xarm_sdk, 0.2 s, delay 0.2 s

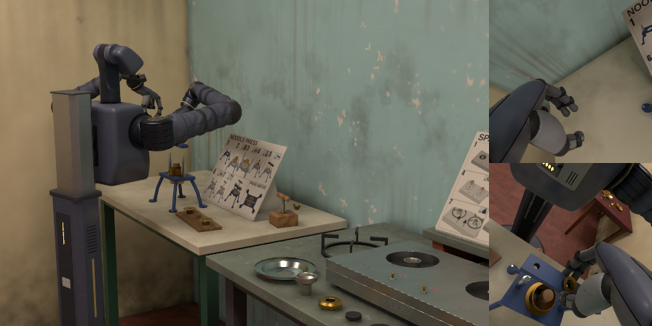R 411 58 1019, -1 0 -100, -95 30 1, 22, tips 14 29 124, 24 66 125, 6 66 125, -10 42 56, -22 42 51. L 481 282 1093, 0 0 -100, -98 17 0, 31, tips 15 -24 124, 24 -70 126, 6 -70 125, -10 -40 66, -21 -39 59. Base. Camera -1532 -2046 1482, 73 66 -19, 67 -75 -1
right.set_servo_cartesian([410.7, 57.7, 1019.0, 179.6, -0.3, -107.7])
right.set_gripper_position(195)
right.move_thumb(14.3, 28.8, 123.9)
right.move_index(24.0, 65.7, 125.3)
right.move_middle(5.7, 66.0, 124.8)
right.move_ring(-9.9, 42.4, 56.1)
right.move_little(-21.9, 41.7, 50.9)
left.set_servo_cartesian([480.5, 281.9, 1093.0, 179.8, 0.0, -100.1])
left.set_gripper_position(272)
left.move_thumb(15.2, -24.0, 124.4)
left.move_index(23.8, -69.5, 125.7)
left.move_middle(5.9, -69.9, 125.4)
left.move_ring(-9.8, -40.1, 65.6)
left.move_little(-21.4, -39.3, 59.4)
base.move(0.0, 0.0, 0.0)

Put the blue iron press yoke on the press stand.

right.set_servo_cartesian([413.3, 64.5, 998.1, 180.1, 0.0, -107.4])
right.set_gripper_position(65)
right.move_thumb(17.8, 58.9, 111.8)
right.move_index(21.7, 49.2, 119.9)
right.move_middle(5.2, 51.2, 118.6)
right.move_ring(-10.4, 41.9, 56.7)
right.move_little(-21.5, 41.7, 50.7)
left.set_servo_cartesian([480.0, 280.4, 1093.5, 179.8, 0.0, -100.1])
left.set_gripper_position(268)
left.move_thumb(15.3, -24.0, 124.4)
left.move_index(23.8, -68.7, 125.2)
left.move_ring(-9.9, -40.2, 66.3)
left.move_little(-21.3, -39.1, 59.7)
